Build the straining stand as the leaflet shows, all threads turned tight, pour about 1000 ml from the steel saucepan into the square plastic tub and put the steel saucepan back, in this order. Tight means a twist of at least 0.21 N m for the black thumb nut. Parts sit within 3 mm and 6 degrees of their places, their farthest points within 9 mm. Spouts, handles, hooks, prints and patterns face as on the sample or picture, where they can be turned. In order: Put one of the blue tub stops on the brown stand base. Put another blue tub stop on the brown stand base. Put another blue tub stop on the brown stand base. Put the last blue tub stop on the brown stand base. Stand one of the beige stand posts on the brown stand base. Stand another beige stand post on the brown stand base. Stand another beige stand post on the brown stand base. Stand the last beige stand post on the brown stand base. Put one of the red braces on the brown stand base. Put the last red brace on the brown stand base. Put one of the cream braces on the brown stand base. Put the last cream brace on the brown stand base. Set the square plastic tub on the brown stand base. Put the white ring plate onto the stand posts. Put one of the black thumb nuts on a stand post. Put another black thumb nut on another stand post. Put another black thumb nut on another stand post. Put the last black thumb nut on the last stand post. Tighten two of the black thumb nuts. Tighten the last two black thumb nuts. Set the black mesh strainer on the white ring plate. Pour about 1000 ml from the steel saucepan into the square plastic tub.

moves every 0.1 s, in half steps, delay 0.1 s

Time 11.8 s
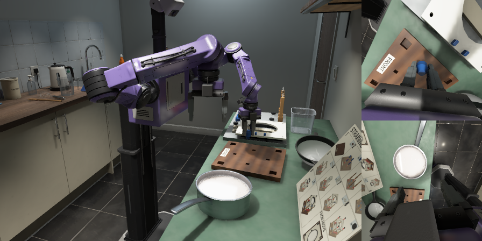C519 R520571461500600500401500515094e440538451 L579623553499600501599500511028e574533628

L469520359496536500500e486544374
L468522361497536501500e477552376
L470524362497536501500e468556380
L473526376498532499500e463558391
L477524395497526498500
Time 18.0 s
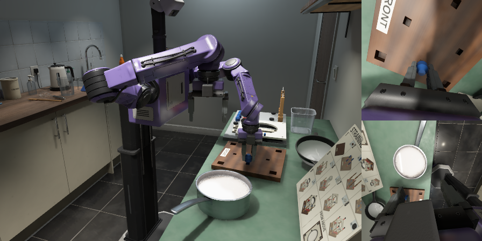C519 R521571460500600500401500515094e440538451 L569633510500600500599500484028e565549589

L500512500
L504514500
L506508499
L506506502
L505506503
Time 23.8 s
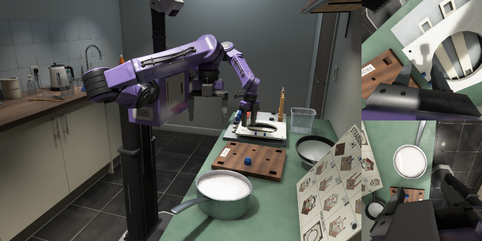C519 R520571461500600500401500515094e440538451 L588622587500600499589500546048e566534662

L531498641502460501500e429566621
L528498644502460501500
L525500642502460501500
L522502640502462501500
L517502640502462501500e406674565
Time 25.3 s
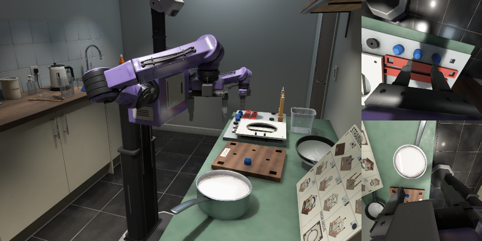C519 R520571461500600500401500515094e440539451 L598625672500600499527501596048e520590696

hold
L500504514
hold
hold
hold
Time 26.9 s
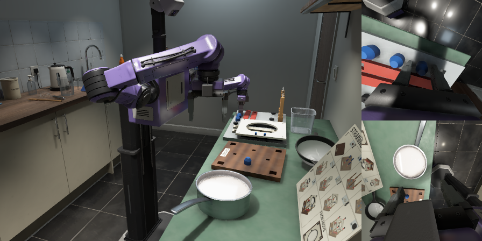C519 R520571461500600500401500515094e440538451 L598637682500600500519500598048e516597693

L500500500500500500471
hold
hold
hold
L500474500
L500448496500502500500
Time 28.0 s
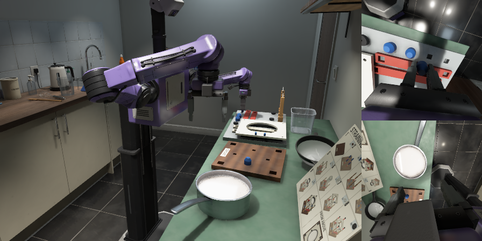C519 R520571461500600500401500515094e440538451 L600625673500600500529500596028e521590696

L508472362500542500500e564442501
L501478358498542499500e567434496
L497482357497542501500e571410493
L494484358497542501500e579384484
L491488359497540501500
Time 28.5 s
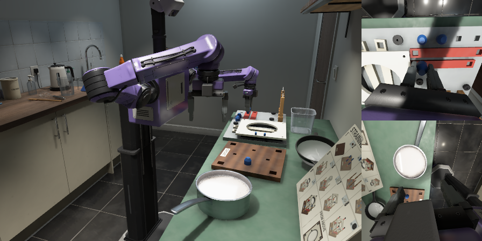C519 R520571461500600500401500515094e440538451 L602620645500600501555499583028e534577696

L489490358498540499500
L489490358498540499500
L491490359498542499500
L490492356497542501500
L490492356497542501500
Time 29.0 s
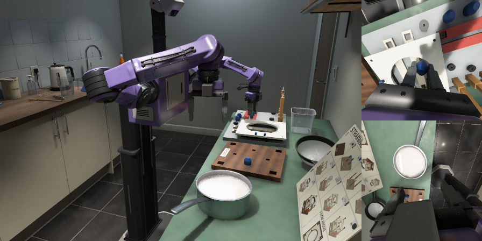C519 R520571461500600500401500515094e440538451 L600618616500600502577499564028e552547685

L490494356497542501500
L489496355497542501500e560458384
L490498353496540500500e554474383
L490502353496540500500e549488379
L489506355497542498500e541494377
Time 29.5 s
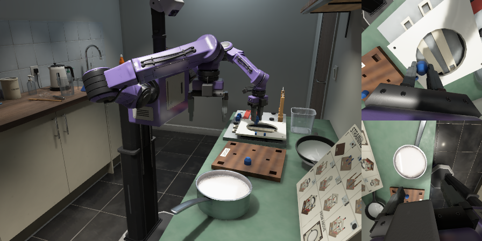C519 R520571461500600500401500515094e440538451 L598617587500600501592500540028e566533661

L490512356498542499500e536506373
L489518358498542499500e531516375
L491526359497542501500e525528373
L491530359497542501500e517536373
L491534359496540500500e510544373
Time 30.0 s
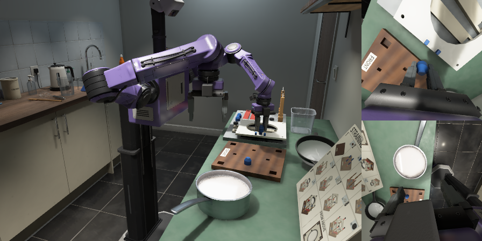C519 R520571461500600500401500515094e440538451 L596620558500600501599500511028e574534635

L491534359497540498500e501552372
L492536361497540498500e491556373
L492536364498540499500e481564378
L494534377498536499500
L495528397497530498500
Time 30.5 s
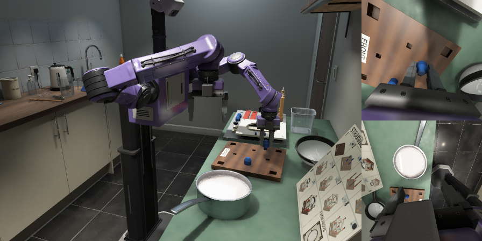C519 R520571461500600500401500515094e440538451 L594628530499600501599501483028e574544609

L498518432497520498500
L501508465
L502502489
hold
hold
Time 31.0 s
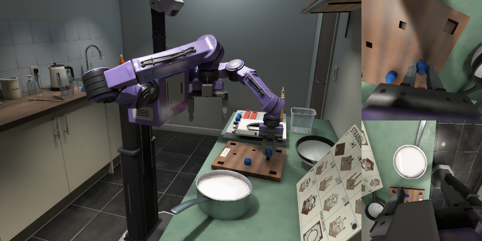C519 R520571461500600500401500515094e440538451 L594631519500600500596500472028e570552596

hold
hold
L500504500
L502508501
L500516500
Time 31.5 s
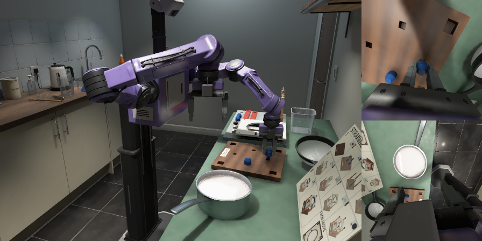C519 R520571461500600500401500515094e440538451 L594631519500600500596500472028e570552596

L500520500
L500524500
L500524500
hold
L500524500
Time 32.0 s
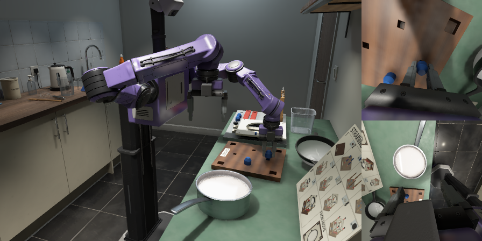C519 R520571461500600500401500515094e440538451 L594633519501600499596499472028e570553596

hold
hold
L501504498500500500500
L501504498
hold
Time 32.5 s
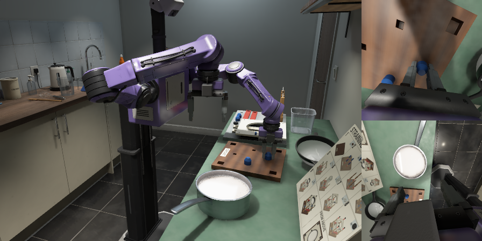C519 R520571461500600500401500515094e440539451 L594635519500600500596500472028e570554595

hold
L501510498
L501518498
L501524498
L501528498
hold
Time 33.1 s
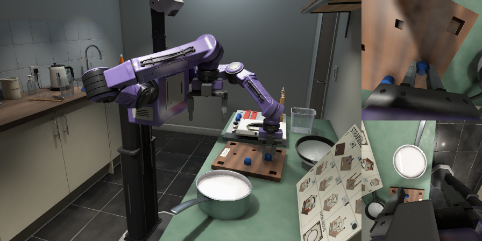C519 R520571461500600500401500515094e440538451 L594637519500600500596500472028e569555595

hold
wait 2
L501512498
L501504498500500500520
L501502498
hold
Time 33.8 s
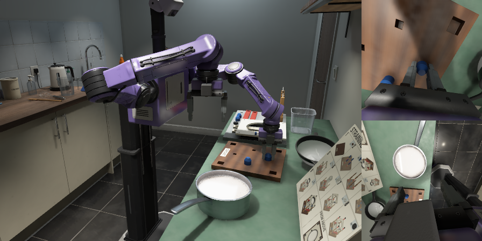C519 R520571461500600500401500515094e440539451 L594637519500600500596500472039e569555595

hold
L499490502
L499468502e503488509
L501444503e506478516
L501434517500506500500e511464531
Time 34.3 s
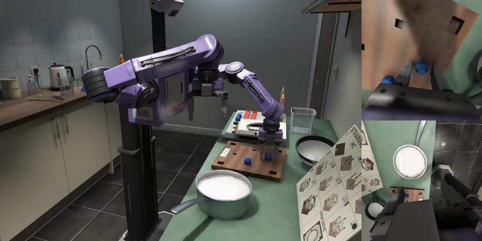C519 R520571461500600500401500515094e440538451 L594636519500600500596500472048e569554595

L501442539500512500500
L500460574500522500500
L502476604502530501500
L504486626502536501500e533472626
L504490638501538503500
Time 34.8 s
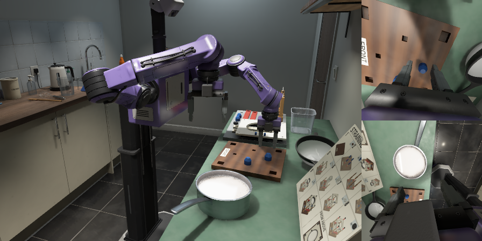C519 R520571460500600500401500515094e440539451 L594626526501600500594499465048e573546606

L502492641501540503500
L502492641502540501500
L502492641502540501500e497498641
L502492641502540501500e488506640
L502496641502540501500e480514639
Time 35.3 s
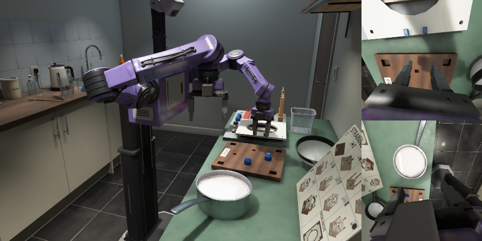C519 R520571461500600500401500515094e440539451 L595623556501600500579499439048e577542635

L503496643502542501500e468518639
L503498643502542501500e458526635
L502498644502540501500
L502500644502540501500
L501502643502540501500
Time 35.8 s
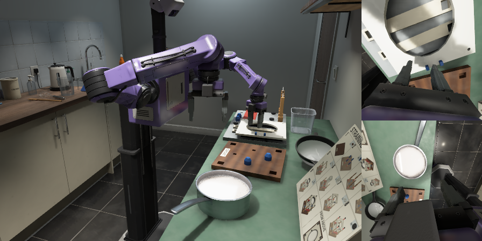C519 R521571461500600500401500515094e440539451 L595622585500600499559499419048e570546663

L502504641502540501500
L502502641501540498500
L502504641503540499500
L502504641503540499500
L501506643502540501500
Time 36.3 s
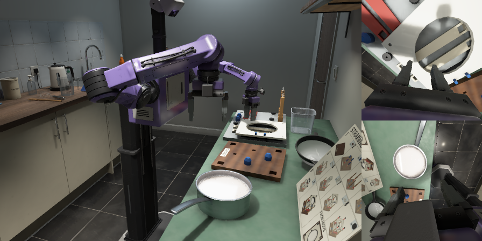C519 R521571461500600500401500515094e440539451 L595622614501600499534499406048e553556686

L500506645502540501500
L498508644502542501500
L495512644502542501500e397554538
L495516642502542501500e403548528
L493522640502540501500e412542519
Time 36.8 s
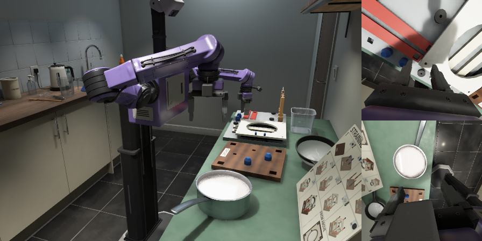C519 R520571461500600500401500515094e440539451 L595623642500600499506499400048e532570698

L493526626503536499500e424542511
L492526604503530499500e440536504
L494520568503520499500
L496510536502510501500
hold
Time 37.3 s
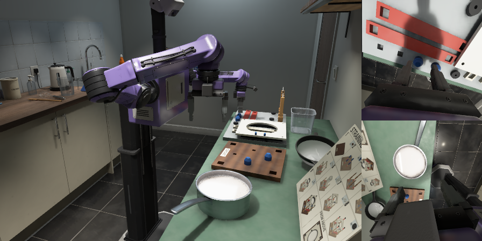C519 R520571461500600500401500515094e440538451 L593627666501600499482499402048e516578701

hold
L500500500
hold
L500510500
L500528500
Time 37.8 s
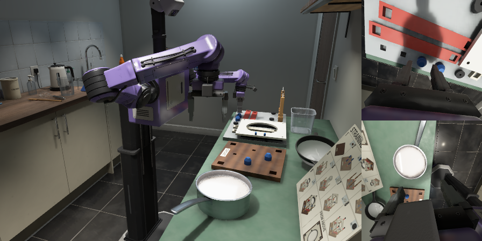C519 R520571461500600500401500515094e440538451 L593628668500600500480500402048e516578701

L500544500
L500554500
L500546500
L500530500
hold
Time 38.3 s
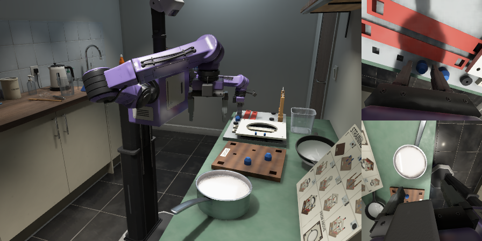C519 R521571461500600500401500515094e440538451 L593636668500600500480500402048e516579700

hold
hold
L500500500500500500460
L500500500500500500460
L500500500500500500469
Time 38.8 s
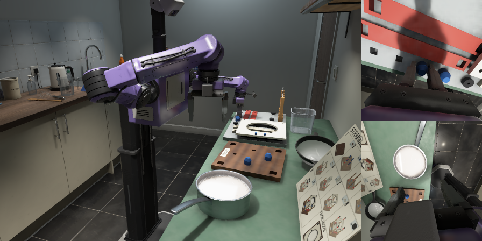C519 R520571461500600500401500515094e440538451 L593637668500600500481500402031e516579700

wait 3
L501474498
L502448494
L505432474
L509434449
L514444416502502501500
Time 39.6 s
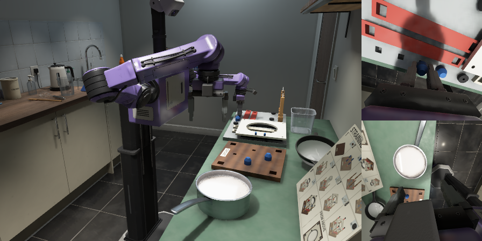C519 R521571461500600500401500515094e440538451 L593631667500600500481500402028e516578701

L516452389
L511462372500504500500
L505470363
L494478361
L488484359
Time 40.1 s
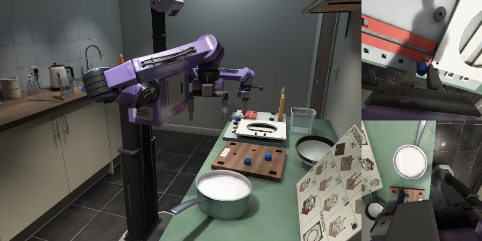C519 R521571461500600500401500515094e440538451 L596622645500600501479501402028e531569698

L483490360497502501500
L478496360
L473498361497504501500
L468500361
L462500364
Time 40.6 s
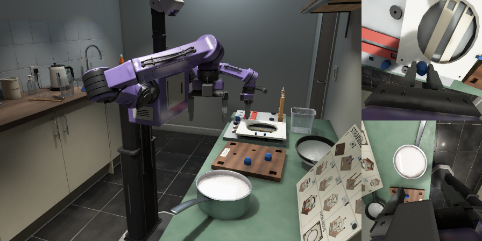C519 R521571461500600500401500515094e440538451 L593619617500600501478500402028e550557688

L459502364500502500500
L453504365
L451506366498504499500e566462386
L447510368e557472385
L446514370e550480382
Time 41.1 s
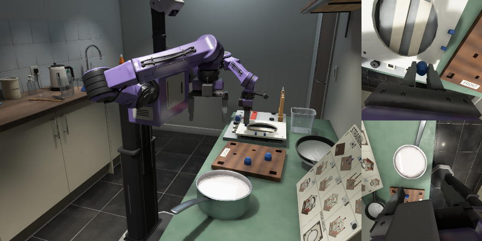C519 R521571461500600500401500515094e440538451 L585620589500600501476501403028e567546668

L445518372497502501500e542482375
L442520372e534488370
L442524372497504501500e526498364
L442526372e517506363
L442530375e507508367
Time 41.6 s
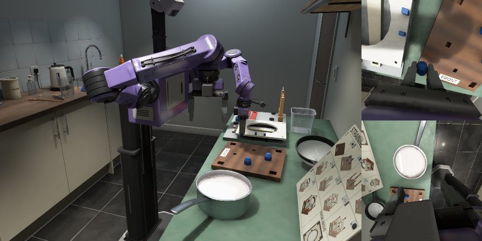C519 R521571461500600500401500515094e440538451 L573624563500600501474501403028e576542642

L443532378498502499500e499516369
L447530390
L455526407498502499500
L472516439
L487508468
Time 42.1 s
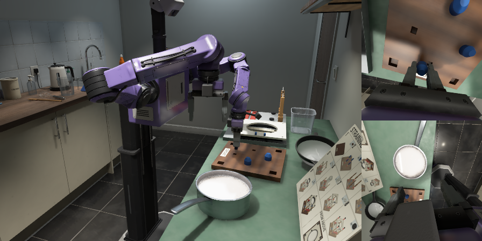C519 R520571460500600500401500515094e440538451 L562630539500600501473501404028e576545616

hold
hold
hold
hold
L500504500
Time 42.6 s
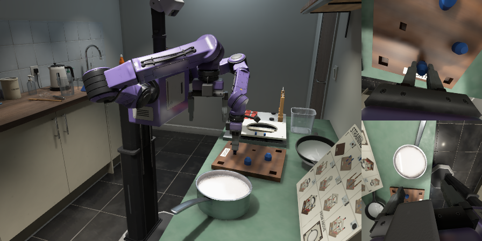C519 R521571461500600500401500515094e440538451 L561631535500600500472500404028e575546612

L500508500
L500516500
L502520501
L500524500
L500522500
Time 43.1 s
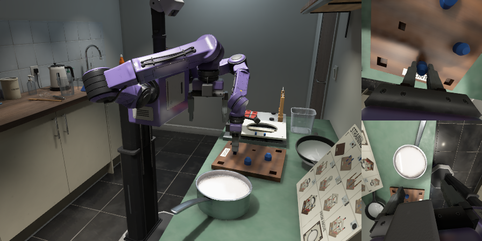C519 R520571461500600500401500515094e440538451 L561633535500600500472500404028e575547611

L500518500
hold
hold
hold
hold
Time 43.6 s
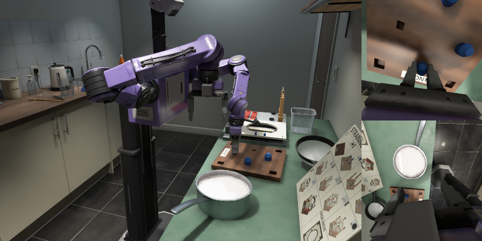C519 R520571461500600500401500515094e440538451 L560635535500600500472500404028e575548611

L502512501
L502520501
L502526501
L500526500e502520497
L500522500
hold
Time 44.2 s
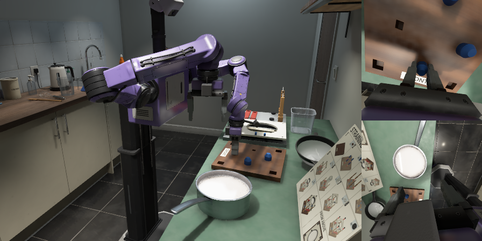C519 R520571461500600500401500515094e440538451 L560637535501600500472500404028e575549611

hold
L500522500501500503500
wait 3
L500512500
L500504500501500503520
L500502500
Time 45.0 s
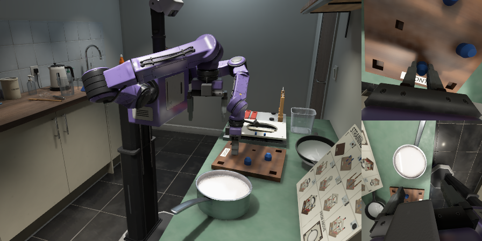C519 R520571461500600500401500515094e440539451 L560637535501600500472500404028e575549611

hold
hold
L500502500500500500500
hold
L502494501
L502468501
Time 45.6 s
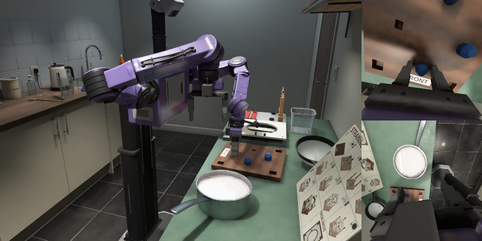C519 R520571461500600500401500515094e440539451 L560637535500600500472500404048e575549611

L502440504
L509430520e502464534
L518440542
L536462578500498500500
L548478607
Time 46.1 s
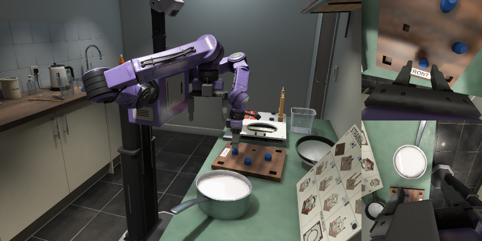C519 R520571460500600500401500515094e440538451 L561628536500600500472500404048e575544615

L556488627e506496635
L558492635502498501500e498504644
L558494639502496501500e488514644
L558496639e476516644
L555498640e465522644
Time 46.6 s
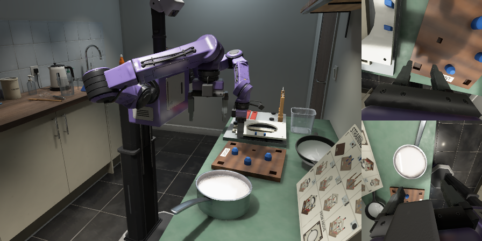C519 R521571461500600500401500515094e440539451 L572624562500600500474500403048e576543642

L554500642502496501500e453528639
L548502643
L546500643
L540502645501498498500
L535500646501496498500
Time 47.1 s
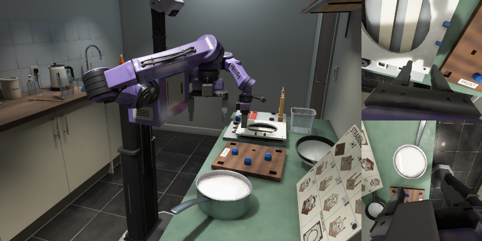C519 R521571461500600500401500515094e440539451 L583623590499600499476499403048e566548670

L528502649
L521502649
L515504650502498501500
L508508650
L502512651502496501500
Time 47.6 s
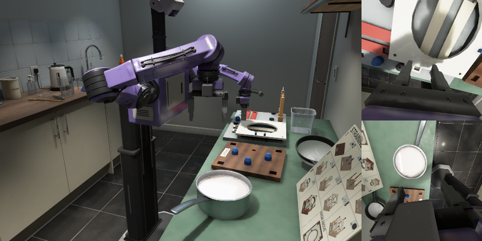C519 R520571461500600500401500515094e440539451 L588623620500600499478499402048e545561692

L500518648503496499500e385564538
L499522635
L497524615
L498516577
hold
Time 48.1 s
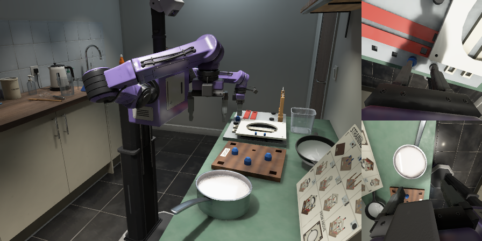C519 R520571461500600500401500515094e440538451 L588626646500600499480499402048e522574700

L500504514
hold
hold
hold
L500518500500498500500
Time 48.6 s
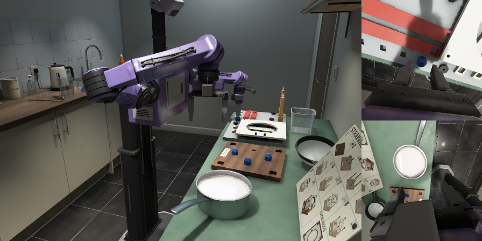C519 R520571461500600500401500515094e440538451 L588628653500600500480500402048e519576701

L500536500
L500552500
L501554503
L499538502
L499520502
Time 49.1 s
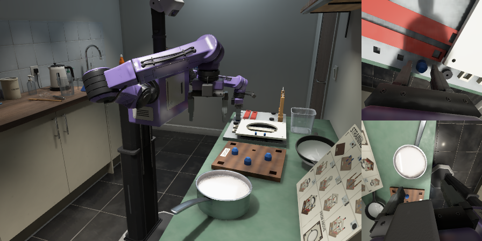C519 R521571461500600500401500515094e440538451 L588636654500600500481500402048e519576701

L500506500
hold
hold
L500500500502500501460
L500500500502500501460
L500500500500500500469
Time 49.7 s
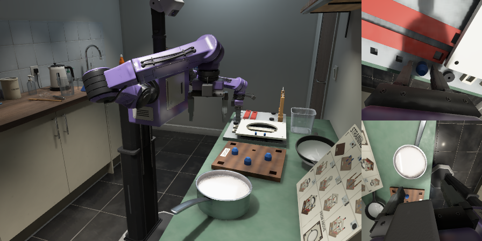C519 R520571461500600500401500515094e440538451 L588637654500600500481500402031e519577701

hold
hold
hold
L498472499
L500446493
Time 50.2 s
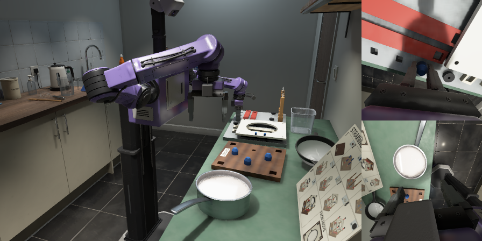C519 R520571461500600500401500515094e440538451 L588637654500600500481500402028e519577701

L498426470
L495426442502502501500
L494434406
L496446381
L499460364499504502500
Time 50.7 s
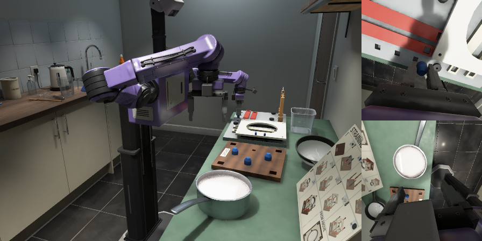C519 R520571461500600500401500515094e440538451 L588626648500600500481500402028e524573700

L504470357
L503480355497504501500
L503488352
L498496351498504499500
L494500351
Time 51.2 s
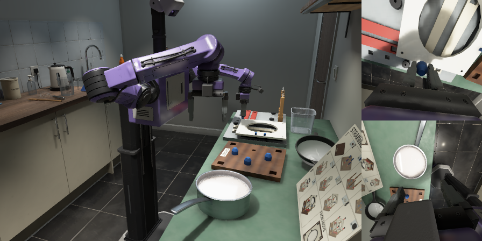C519 R521571461500600500401500515094e440538451 L588619618499600501478501402028e548559690

L488504352498504499500
L485508353
L485514353498504499500
L485518353e565474361
L489526355e555490359
